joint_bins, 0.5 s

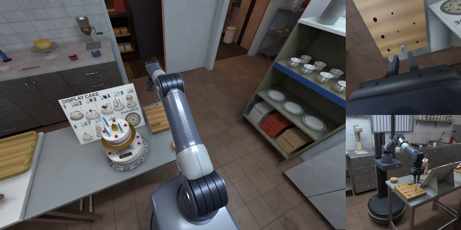R joints 3 70 30 0 80 -3, 718 -30 153, 0 1 -100, 0 100 1, 26. Torso joints 537. Base. Camera 14 124 779, 60 -24 -76, -37 -93 0

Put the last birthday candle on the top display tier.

129 136 124 128 124 127 60 128 128 128 128
